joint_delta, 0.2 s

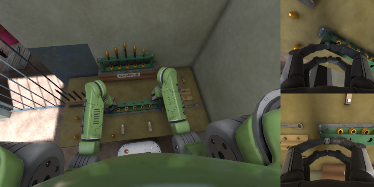R joints -5 -18 32 91 131 134 44, 406 -169 122, -1 0 -100, -3 100 0, 14, tips 17 -15 131, 18 15 133, -18 6 130, -18 -7 131. L joints -8 -29 41 91 133 130 -103, 374 157 123, 1 0 -100, 44 -90 0, 13, tips 20 15 131, 18 -14 132, -18 -6 130, -18 7 131. Torso joints 836. Base. Camera 91 -8 881, 43 -5 -90, -11 -99 0

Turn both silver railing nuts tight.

R493491519489501498378504t500497500i500501499m500502499r500498499 L503494528499475545488505t500503500i500497500m500498499r500502499 B500500500
